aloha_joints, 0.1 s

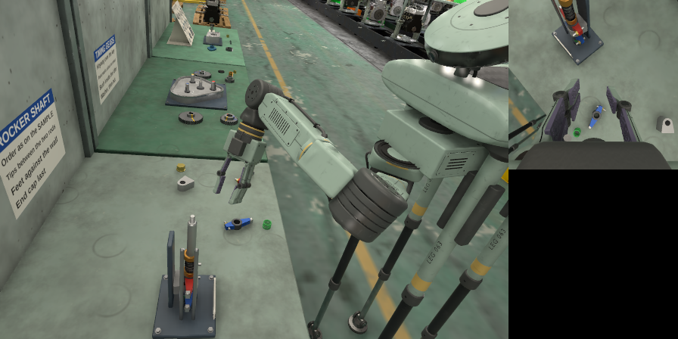R joints -44 112 69 124 -97 -106 -119, 631 -87 189, 34 26 -90, 61 -80 1, 46. Torso joints 607. Base. Camera 833 528 689, -33 -77 -55, -94 31 13
[-0.765, 1.955, 1.210, 2.166, -1.698, -1.857, -2.071, 0.38, 0.607, 0.000, 0.000, 0.000]

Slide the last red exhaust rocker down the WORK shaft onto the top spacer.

[-0.655, 1.950, 1.241, 2.158, -1.764, -1.835, -2.184, 0.38, 0.606, 0.000, 0.000, 0.000]
